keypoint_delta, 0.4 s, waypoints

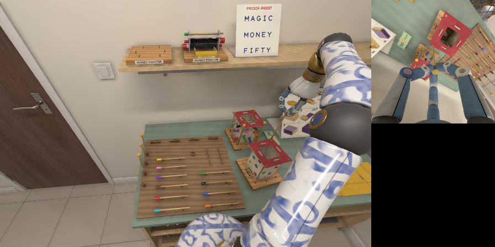R 416 404 506, -6 100 7, -97 -4 -24, 8, tips 0 -8 145, 13 8 145, -11 7 145. Base. Head -2 43. Camera 1564, 0 68 73, 100 0 0

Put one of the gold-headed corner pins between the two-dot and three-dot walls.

R511616514492500489500499491t501513492i475488482m524492485 B500500500
